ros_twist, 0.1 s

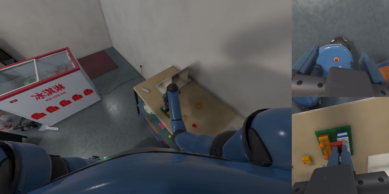R 493 -240 972, -1 0 -100, 87 50 -1, 9. L 121 452 651, 0 0 -100, 98 -18 0, 94. Base. Camera 100 -8 1732, 54 -6 -84, -11 -99 0

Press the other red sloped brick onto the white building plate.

right_twist: {linear: {x: 0.003, y: -0.003, z: -0.038}, angular: {x: 0.00, y: 0.00, z: 0.00}}
right_gripper: {position: 0.000}
left_twist: {linear: {x: 0.000, y: 0.000, z: 0.000}, angular: {x: 0.00, y: 0.00, z: 0.00}}
left_gripper: {position: 0.094}
cmd_vel: {linear: {x: 0.000, y: 0.000}, angular: {z: 0.00}}
